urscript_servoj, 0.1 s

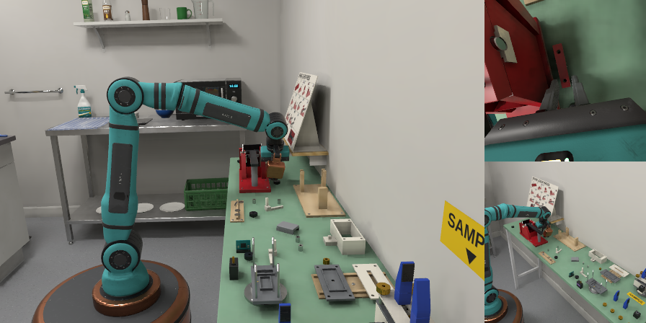R joints -20 3 107 22 69 92, 620 285 31, -7 35 -93, 98 18 0, 25. Camera 761 -1204 490, -17 95 -26, 98 17 -3
servoj([-0.3468, 0.0491, 1.8592, 0.3856, 1.1957, 1.5981])
rq_move(196)

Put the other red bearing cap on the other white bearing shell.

servoj([-0.3464, 0.0550, 1.8756, 0.3886, 1.1752, 1.5893])
